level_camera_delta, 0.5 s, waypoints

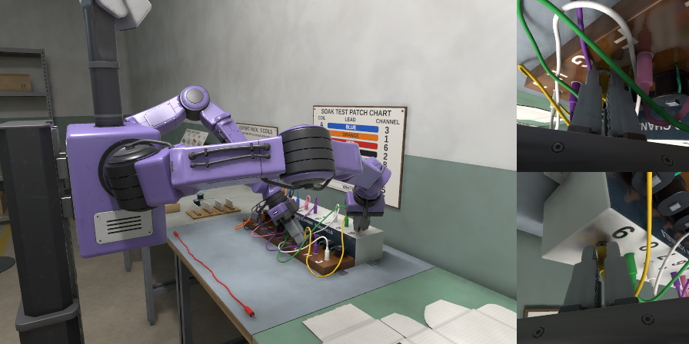R 285 351 971, 7 81 59, -99 1 10, 10. L 124 411 1019, 53 81 -26, 43 0 90, 10. Base. Camera 462, 0 20 98, 100 1 0

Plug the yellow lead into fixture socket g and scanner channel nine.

R500510500499500501490 L500510500502500502490 B500500500
